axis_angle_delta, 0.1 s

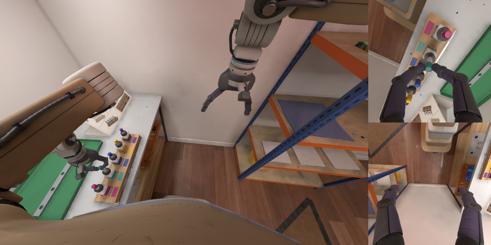R 398 -100 1282, 0 0 -100, 0 100 0, 126, tips 0 -74 146, 0 74 147. L 229 410 1025, 0 0 -100, -53 85 0, 10, tips 0 12 145, 0 -15 146. Base. Camera 91 9 1590, 61 7 -79, 11 -99 0

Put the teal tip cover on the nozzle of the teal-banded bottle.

right position: 0.0 0.0 0.0; rotation: 0.95 -0.27 -0.14 0.1; index: 0.0 0.0 0.0
left position: -0.1 0.2 -0.8; rotation: -1.00 0.01 0.00 0.5; gripper: 0.0; thumb: 0.0 -0.9 -0.4; index: 0.0 1.5 -0.6
base: 0.0 0.0 0.0
